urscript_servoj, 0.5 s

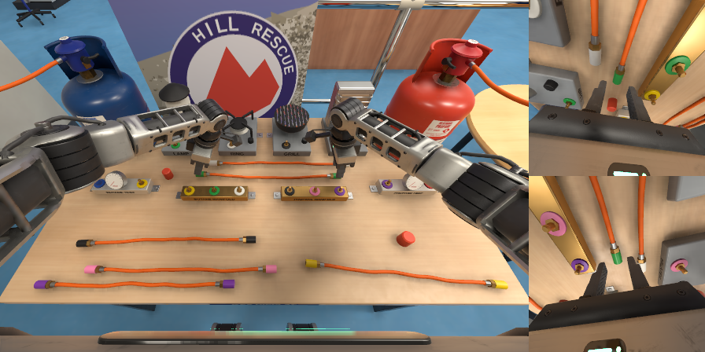R joints 51 24 -61 62 46 -87 -58, 524 -228 791, 0 -17 -99, 100 1 0, 37. L joints 64 17 -89 55 56 -85 -48, 532 201 794, 2 36 -93, -100 4 -1, 37. Torso joints 460. Base. Head 0 54. Camera 112 0 1323, 58 0 -81, 0 -100 0
servoj([0.8951, 0.4186, -1.0731, 1.0837, 0.8032, -1.5239, -1.0112]) # right
rq_move(169) # right
servoj([1.1184, 0.2907, -1.5462, 0.9579, 0.9757, -1.4786, -0.8320]) # left
rq_move(169) # left
set_torso([0.460])
set_base([0.000, 0.000, 0.0000])
set_head([0.0006, 0.9486])

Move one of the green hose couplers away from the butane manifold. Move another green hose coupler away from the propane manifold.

servoj([0.8693, 0.3548, -1.0886, 0.9359, 0.7773, -1.4229, -1.0425]) # right
rq_move(194) # right
servoj([1.0728, 0.2114, -1.5872, 0.7862, 0.9850, -1.3747, -0.8661]) # left
rq_move(195) # left
set_base([0.000, 0.000, -0.0001])
